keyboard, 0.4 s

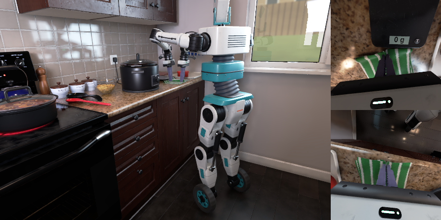R 128 298 1719, -10 99 5, -49 -1 -87, 4. L 38 299 1774, 9 99 -5, 49 -1 87, 3. Base. Camera 1226, -1 31 95, 100 3 0

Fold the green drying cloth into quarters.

R> r9 x2 L> r9 x2
